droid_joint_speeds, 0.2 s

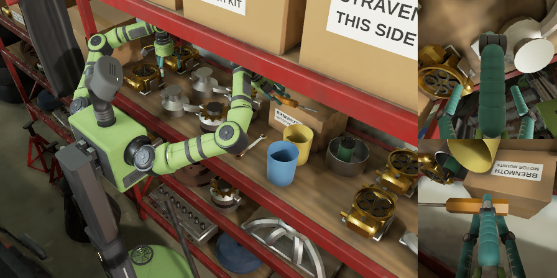R joints 124 51 -92 85 -111 103 2, 569 -390 257, 50 -43 -75, -22 78 -59, 32. L joints 123 37 -102 79 114 -103 42, 507 213 158, 0 0 -100, 0 -100 0, 102. Torso joints 871. Camera -410 -1030 1120, 50 54 -68, 70 -71 -5

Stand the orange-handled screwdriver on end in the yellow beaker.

[-0.09, -0.10, 0.09, -0.33, -0.28, -0.20, 0.88, 0.86, 0.00, 0.00, 0.00, 0.00, 0.00, 0.00, 0.00, 0.00, 0.000]
